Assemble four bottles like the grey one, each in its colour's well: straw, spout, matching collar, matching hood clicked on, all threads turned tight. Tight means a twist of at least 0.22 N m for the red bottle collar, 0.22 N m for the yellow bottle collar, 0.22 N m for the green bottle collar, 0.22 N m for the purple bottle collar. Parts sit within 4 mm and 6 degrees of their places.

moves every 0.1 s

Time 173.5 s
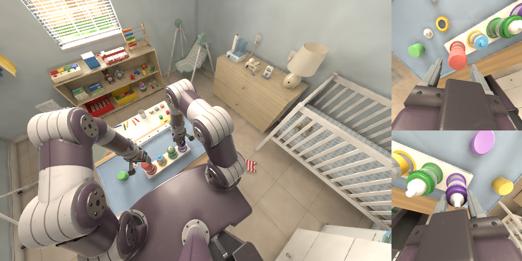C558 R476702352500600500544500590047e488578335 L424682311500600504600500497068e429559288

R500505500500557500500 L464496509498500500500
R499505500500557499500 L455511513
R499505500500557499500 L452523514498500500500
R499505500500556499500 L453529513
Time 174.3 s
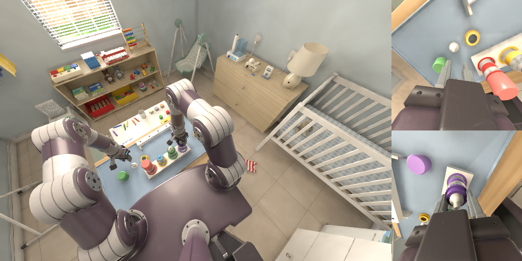C558 R476702351499600500586501449047e488578334 L393701319501600500600499497028e407580295

R500505500500557499500 L490540503e489535511
R500505500500557499500 L496530501
R500505500500557500500 L499516500
R500505500500556500500
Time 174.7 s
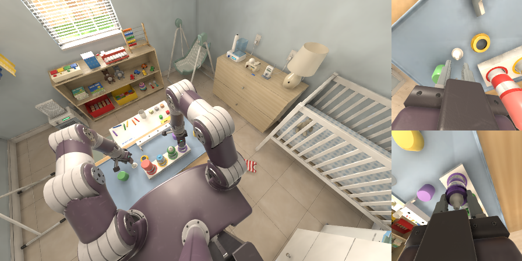C558 R476702351500600500521500402047e488578334 L390713320500600500600500497028e404591298

R500505500500556499500
R500505500500553499500
R500505499500534500500
R500505499500514500500
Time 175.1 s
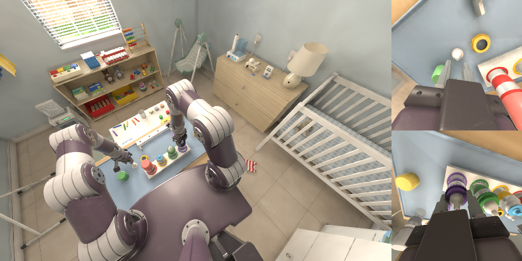C558 R476702352500600500454500411047e488578334 L390713320500600500600500497028e404591298

hold
hold
hold
R500502499 L500508500
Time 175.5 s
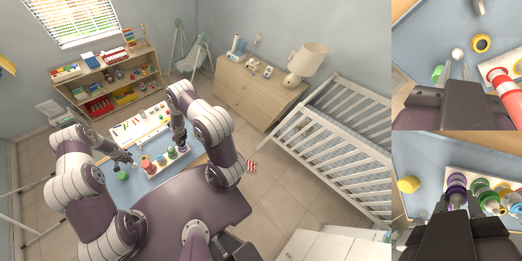C558 R476702352500600501452500412047e488578334 L390714320500600500600500497028e404591298

R500500499499499500514 L501515501
L501522500
L501524500
L500522499
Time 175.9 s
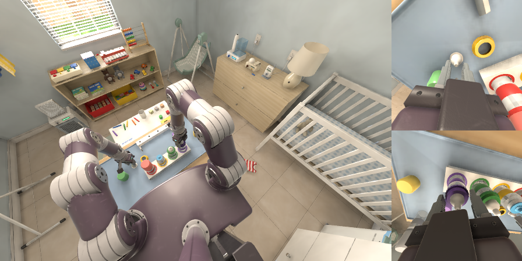C558 R476702351500600500452499412061e488578333 L391723320500600500600500497028e403599299

R499499499500496500500 L500516499
R499498499500477500500 L499508499
R500498499501456500500 L499503500500500500481
R500498499501445500500
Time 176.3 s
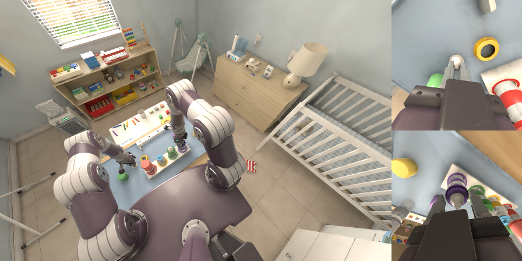C558 R476701351500600500493500400061e488577333 L391726320500600500600500497011e403603299

R500498499500444500500 L500500499
R500498499499444500500
R499499500500443500500
R499500500500443501500
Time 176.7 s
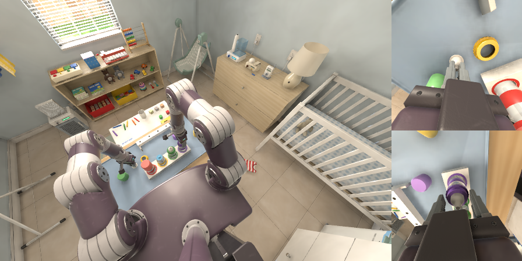C558 R476701351500600500569500428061e488577333 L391726320500600500600500497011e403603299

R499500499500443501500
R500500499500443500500
R500499499500444500500
R500499499500443500500
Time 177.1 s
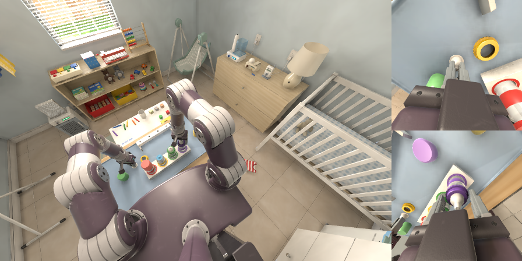C558 R476701351500600500600500491061e489577333 L391726320500600500600500497011e403603299

R499500499500443500500
R499500499500444500500
R500500499500444500500
R500499499500443500500
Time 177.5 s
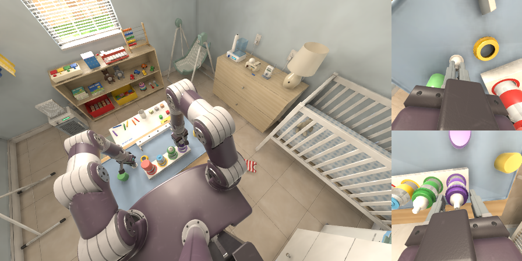C558 R476701351500600500566500575061e489577333 L391726320500600500600500497011e403603299

R500499499500443500500
R499500499500443501500
R499500499500443501500
R500500499500443500500
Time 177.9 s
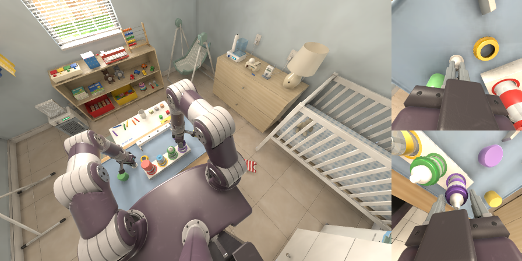C558 R476701351500600500500500600061e489577333 L391726320500600500600500497011e403603299

R500499499500443500500
R499499499500444500500
R499499499501443500500
R500500499500443501500
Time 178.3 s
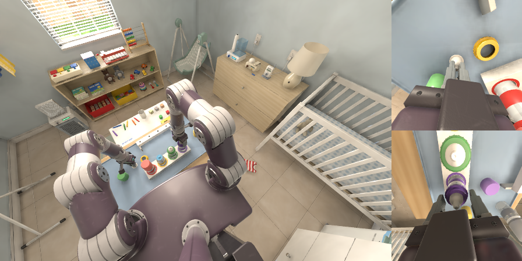C558 R476701351500600500419500559061e489577333 L391726320500600500600500497011e403603299

R500500499500443501500
R500500500500443500500
R499500499500447500460
R499500499500466500460
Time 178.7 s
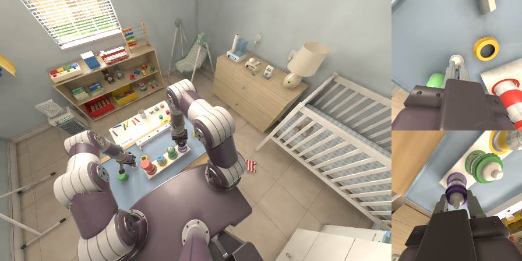C558 R476701351500600499401500486046e489577333 L391726320500600500600500497011e403603299

R499500499501487500460
R499500499501498500490
R499500499500501501490
R499500500500501501490
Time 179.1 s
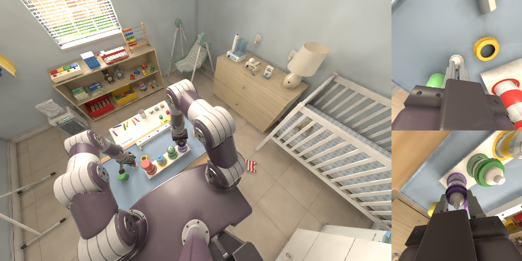C558 R476701351500600500402500481046e489577333 L391726320500600500600500497011e403603300

R499500500500500500500
hold
hold
R500500499
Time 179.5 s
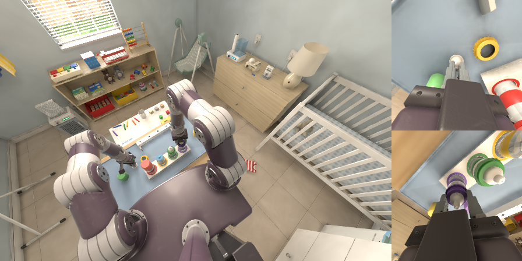C558 R476701351500600500402500481046e489577333 L391726320500600500600500497011e403603300

hold
hold
hold
R499502499500523500500
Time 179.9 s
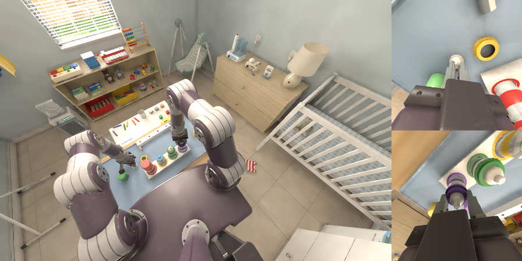C558 R476701351500600500401500484046e489577333 L391726320500600500600500497011e403603299

R499505499500546500500
R500505499501556500500
R500505499501558500500
R500505500500558500500
